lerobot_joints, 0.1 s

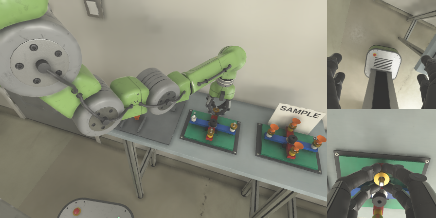R joints 44 19 41 32 142 114 -167, 457 -562 70, -1 1 -100, -8 -100 -1, 0, tips 18 -8 147, 18 8 147, -18 9 147, -18 -10 146. L joints -17 -33 80 67 117 151 -126, 416 94 168, 0 0 -100, 17 -98 0, 126, tips 18 74 147, 18 -74 147, -18 -74 147, -18 74 147. Torso joints 821. Base. Camera -157 -431 721, 67 10 -74, 15 -99 0
{"right_j1.pos": 44.0, "right_j2.pos": 19.4, "right_j3.pos": 40.9, "right_j4.pos": 32.1, "right_j5.pos": 142.4, "right_j6.pos": 113.9, "right_j7.pos": -167.2, "right_grip.pos": 0, "right_thumb_x.pos": 18.4, "right_thumb_y.pos": -7.8, "right_thumb_z.pos": 146.6, "right_index_x.pos": 18.4, "right_index_y.pos": 8.3, "right_index_z.pos": 146.8, "right_middle_x.pos": -18.4, "right_middle_y.pos": 8.9, "right_middle_z.pos": 146.9, "right_ring_x.pos": -18.4, "right_ring_y.pos": -9.6, "right_ring_z.pos": 146.4, "left_j1.pos": -17.1, "left_j2.pos": -33.2, "left_j3.pos": 80.5, "left_j4.pos": 66.8, "left_j5.pos": 117.1, "left_j6.pos": 151.3, "left_j7.pos": -125.8, "left_grip.pos": 100, "left_thumb_x.pos": 18.4, "left_thumb_y.pos": 74.0, "left_thumb_z.pos": 146.6, "left_index_x.pos": 18.4, "left_index_y.pos": -74.1, "left_index_z.pos": 146.5, "left_middle_x.pos": -18.4, "left_middle_y.pos": -74.1, "left_middle_z.pos": 146.5, "left_ring_x.pos": -18.4, "left_ring_y.pos": 74.1, "left_ring_z.pos": 146.5, "t1.pos": 821.1, "forward.pos": 0.0, "left.pos": 0.0, "turn_left.pos": 0.0}

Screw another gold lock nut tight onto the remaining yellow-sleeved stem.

{"right_j1.pos": 44.2, "right_j2.pos": 20.1, "right_j3.pos": 37.9, "right_j4.pos": 35.3, "right_j5.pos": 142.0, "right_j6.pos": 115.4, "right_j7.pos": -141.7, "right_grip.pos": 0, "right_thumb_x.pos": 18.3, "right_thumb_y.pos": -9.9, "right_thumb_z.pos": 146.5, "right_index_x.pos": 18.4, "right_index_y.pos": 4.7, "right_index_z.pos": 146.8, "right_middle_x.pos": -18.4, "right_middle_y.pos": 8.9, "right_middle_z.pos": 145.9, "right_ring_x.pos": -18.4, "right_ring_y.pos": -4.6, "right_ring_z.pos": 146.4, "left_j1.pos": -17.1, "left_j2.pos": -33.2, "left_j3.pos": 80.4, "left_j4.pos": 66.8, "left_j5.pos": 117.1, "left_j6.pos": 151.3, "left_j7.pos": -125.8, "left_grip.pos": 100, "left_thumb_x.pos": 18.4, "left_thumb_y.pos": 74.0, "left_thumb_z.pos": 146.6, "left_index_x.pos": 18.4, "left_index_y.pos": -74.1, "left_index_z.pos": 146.5, "left_middle_x.pos": -18.4, "left_middle_y.pos": -74.1, "left_middle_z.pos": 146.5, "left_ring_x.pos": -18.4, "left_ring_y.pos": 74.1, "left_ring_z.pos": 146.5, "t1.pos": 821.1, "forward.pos": 0.0, "left.pos": 0.0, "turn_left.pos": 0.0}
